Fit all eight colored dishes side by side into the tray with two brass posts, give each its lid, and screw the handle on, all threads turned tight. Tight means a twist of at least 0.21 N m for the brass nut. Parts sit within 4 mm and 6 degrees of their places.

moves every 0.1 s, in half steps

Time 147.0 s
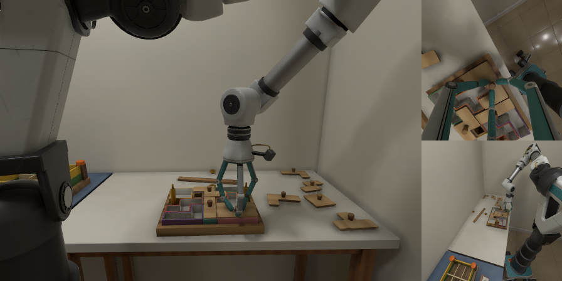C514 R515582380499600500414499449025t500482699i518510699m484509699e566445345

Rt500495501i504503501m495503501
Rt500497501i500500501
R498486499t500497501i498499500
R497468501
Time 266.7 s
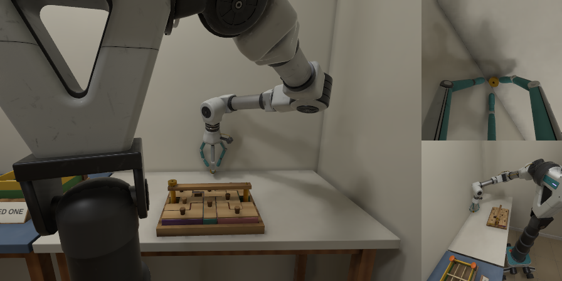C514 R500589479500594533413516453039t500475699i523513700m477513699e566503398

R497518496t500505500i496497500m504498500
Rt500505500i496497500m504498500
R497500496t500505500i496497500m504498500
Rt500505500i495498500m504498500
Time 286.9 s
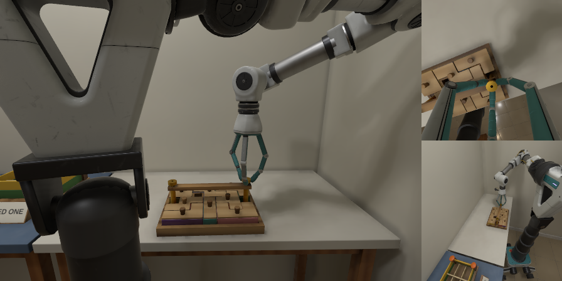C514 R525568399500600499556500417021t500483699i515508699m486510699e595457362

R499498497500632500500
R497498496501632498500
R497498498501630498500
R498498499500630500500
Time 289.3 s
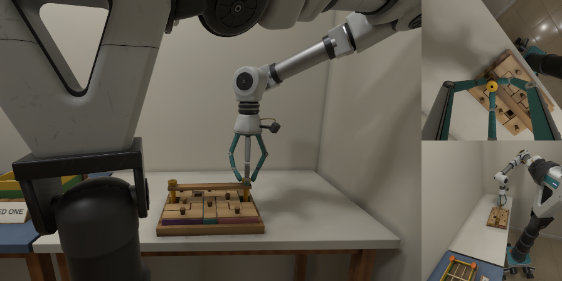C514 R525568399500600499410500456030t500479699i519510699m483512700e596457361

R497496496500368500500m498501500
R497496496502368501500i501501500m498500500
R499498497502368501500t500499500
R499498497500368500500m499499500
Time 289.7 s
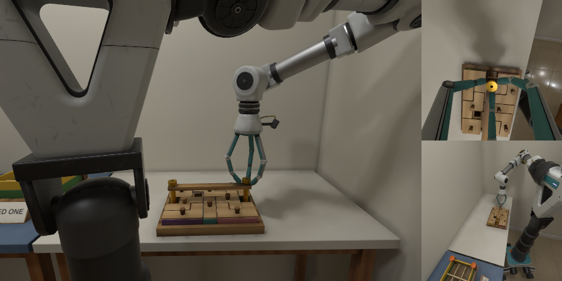C514 R525568398500600500471500404032t500478699i520511699m480512700e596457361

R499498497500368500500
R497498498500368500500
R497498498500368500500
R497498498500368500500
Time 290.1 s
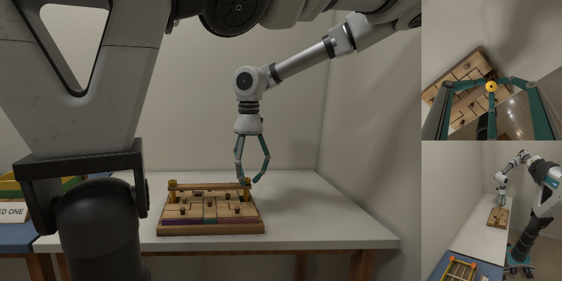C514 R525568399500600499551499414033t500477699i520511699m480511700e596457362

R498498499500368500500
R499498497502368501500
R499498497501368503500
R497498496500368500500e502498492
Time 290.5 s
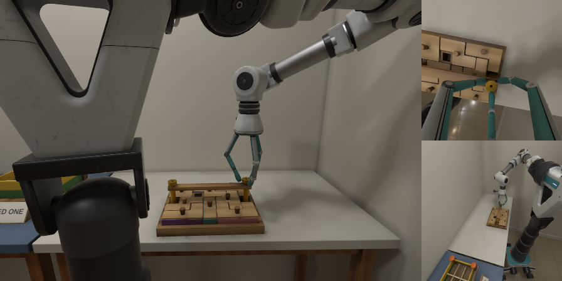C514 R525568398500600500598500479033t500477699i520511699m480511700e595456362

R497498498500368500500
R497498498500368500500
R499498497500368500500
R497498496500368500500
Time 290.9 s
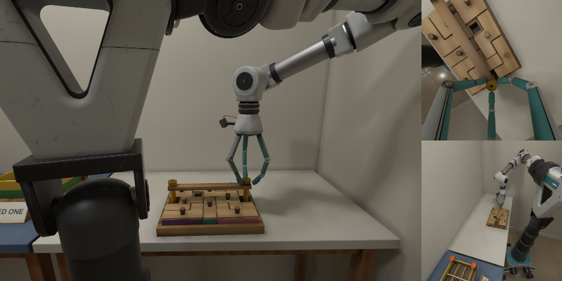C514 R525568398500600500582500557033t500477699i520511699m480511700e595457362

R497498498500368500500
R497498498499368502500
R498498499499368502500
R499496497500368500500
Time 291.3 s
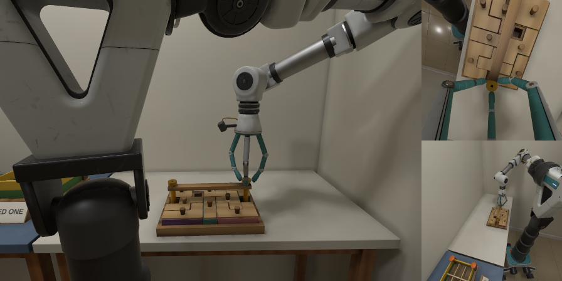C514 R525568399500600499514501599033t500477699i520511699m480511700e595456362

R497496496500368500500
R497498496500368500500e500498496
R497498498500374500500
R498498499502412501500
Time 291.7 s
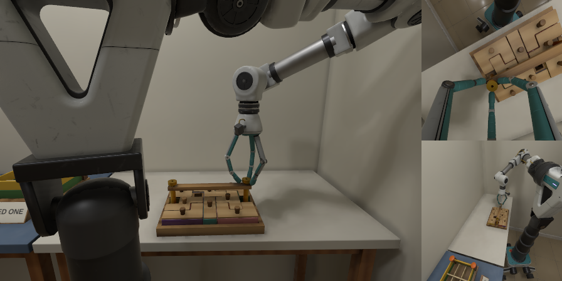C514 R525568399500600500439500579033t500477699i520511699m480511700e595456362

hold
R499498497500488500500
hold
hold
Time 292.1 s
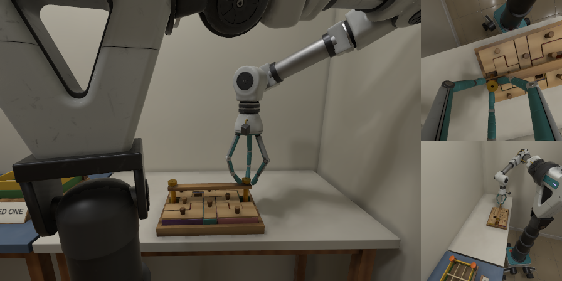C514 R525568398500600500430500572033t500477699i520511699m480511700e595455362

R497498498500508500500t500502501i497499500m503498500
R497498498500514500500t500504501i496498500m505497500
R497498498500520500500t500505500i496498500m505497500
R497498498500530500500t500506500i496497500m505497500
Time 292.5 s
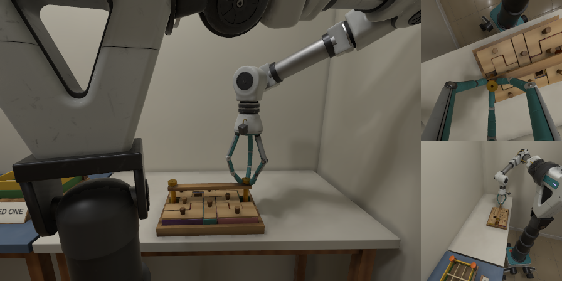C514 R525568399500600500437500578025t500481700i517509700m484509700e595456362

R497498496500562500500t500502500i499500500m501499500
R499498497500596500500t500507498i491496497m509495497
R499498497500620500500t500512495i483493494m516489493
R498498499501628498500t500517494i477490491m522485490
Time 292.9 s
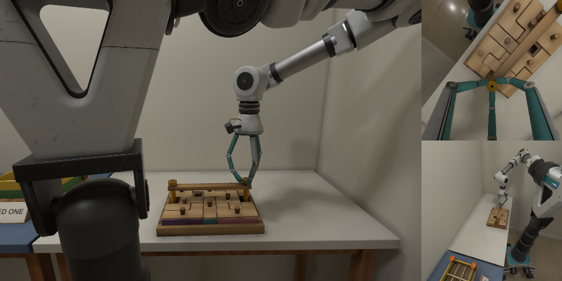C514 R525568398499600500491500600021t500484699i517508699m486509700e595455362

R498498499501630498500t500516494
R498498499500630500500i477491491
R498498499500632500500i477492492
R500496500500632500500t500515495e504498489
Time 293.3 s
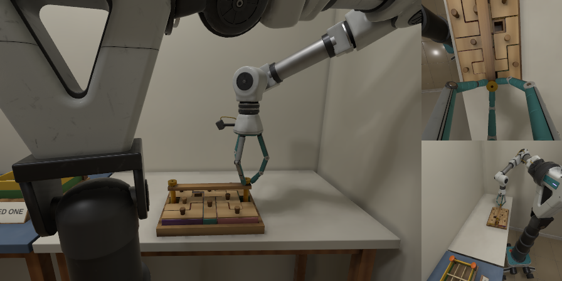C514 R525568398500600500566501575021t500484699i516507699m486509700e595456362

R501496498500630500500
R501498498500630500500i477493492
R499498497499630497500
R499498497499632497500
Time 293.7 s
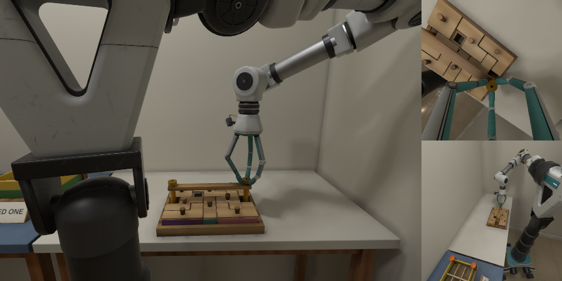C514 R525568399500600500600500503021t500484699i516507699m485509700e595456362

R499496497499632497500
R500496496500630500500i477494492m521486491
R500498496500630500500
R500498496500630500500
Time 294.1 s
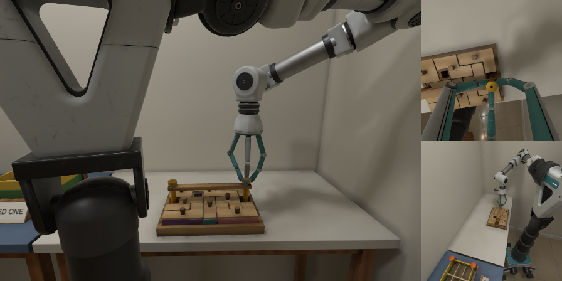C514 R525568399500600500571500429021t500484699i514509699m484508700e595456362

R498496495501632498500e503500490
R498496495501630498500
R498498495500630500500i480492492m523488490
R497498496498630499500t500513496i483494494m520490492
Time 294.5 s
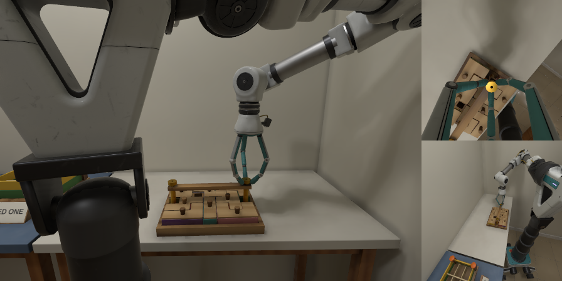C514 R525568399500600500497500400021t500484699i514509699m484508700e596457361

R497496496498632499500t500511497i485495495m518491493
R497496496498632499500t500512496i483494494m521490492
R497496496500630500500t500510497i486495495m519491493
R497498496501630498500
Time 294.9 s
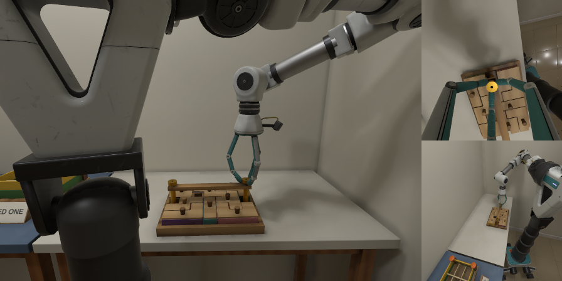C514 R525568399500600499425499433021t500484699i514509699m484509700e596457361

R497498496501630498500
R497498498500632500500e503500490
R497496498500632500500
R497496498500624500500
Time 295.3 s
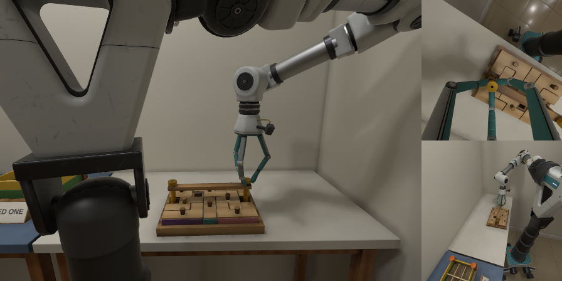C514 R525568398500600500400500499021t500484699i515509699m485509700e596458361

R497498498500584500500
R497498498500542500500
hold
R498496499i483496494m519489492
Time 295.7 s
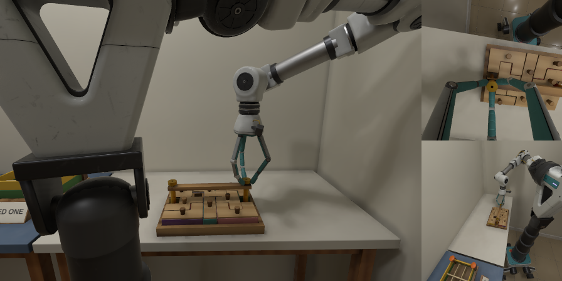C514 R525568398500600500407500536021t500484699i515509699m485509700e596458361

hold
Rt500508498i487497496m514492495
R498496499500494500500t500503500i495499499m505497499
R498498499500480500500t500499500i501500500m499500500
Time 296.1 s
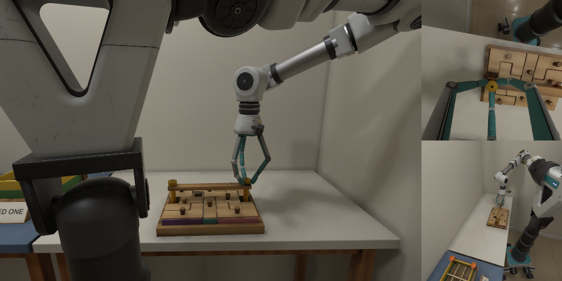C514 R525568398500600500406500534023t500483700i516510700m484509700e596458361

R497498498500442500500m499501500
R497498498500404500500t500498500i501501500m499501500
R497498498500378500500t500498500i502501500m498502500
R497498498500370500500t500497500i503502500m497502500
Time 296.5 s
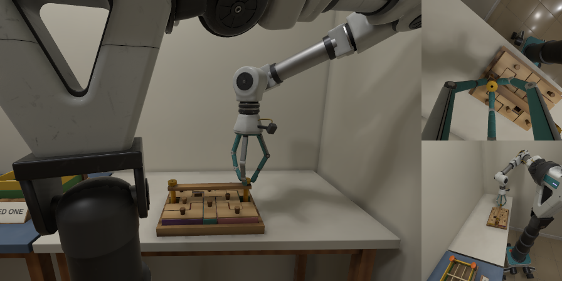C514 R525568399500600499403500476028t500480700i518511700m482511700e596458361

R497498496500368500500i502501500
R498496499502368501500t500498500e500500491
R499498497502368501500
R498498499502368501500t500499500
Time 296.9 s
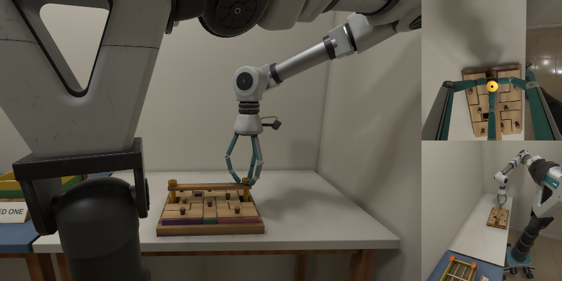C514 R525568399500600500452499412032t500478700i519511700m480512700e596458361

R497498496500368500500
R497498498500368500500m500500499
R497498498500368500500
R498498499502368501500
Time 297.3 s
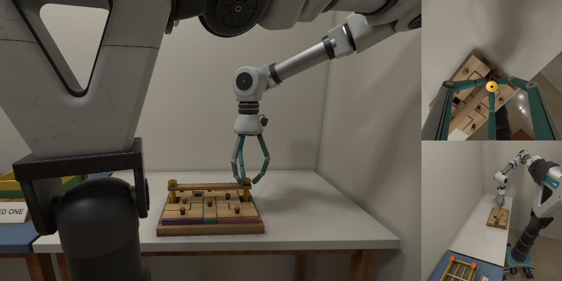C514 R525568399500600499531499405033t500477700i519511700m480512699e596457362

R497498496502368501500
R497496496500368500500
R497496496500366500500
R498498499500366500500
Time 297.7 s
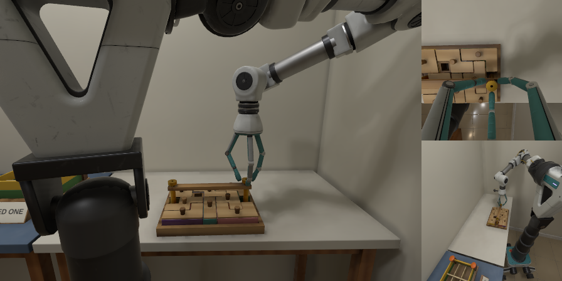C514 R525568399500600499591500459033t500477700i519511700m480512699e595457362

R498498499500368500500
R499498497500368500500
R497498496500368500500e501498494
R497498496499368502500
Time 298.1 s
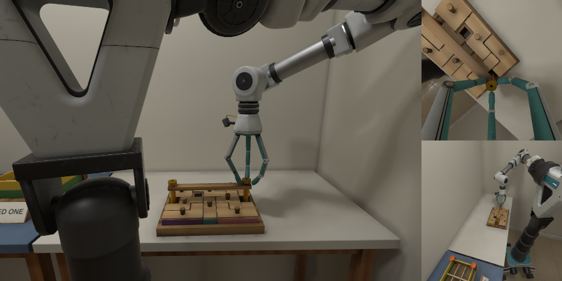C514 R525568399500600499592500539033t500477700i519511700m480512699e595456362

R497498498499368502500
R498498499500368500500
R498498499502368501500
R497498496502368501500
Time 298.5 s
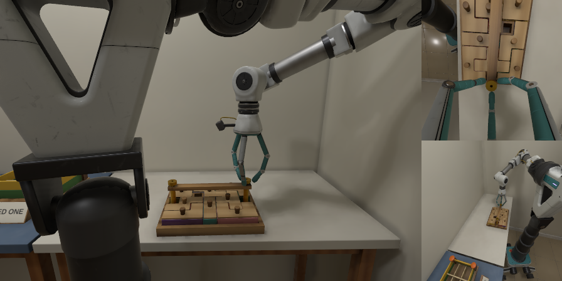C514 R525568399500600500543500590033t500477700i519511700m480512699e595456362

R497498496500368500500
R497498496500366500500
R497498498500366500500
R498498499500374500500e502498492
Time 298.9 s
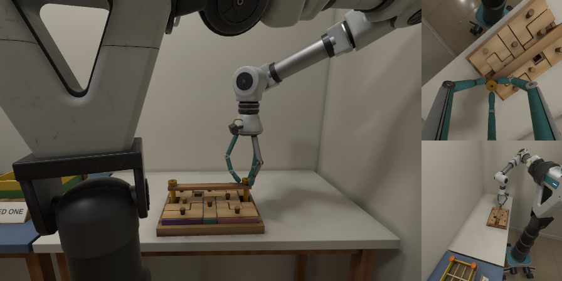C514 R525568399500600500462500593033t500477700i519511700m480512699e595455363

R498498499500414500500
R498498499500458500500
hold
R497498496
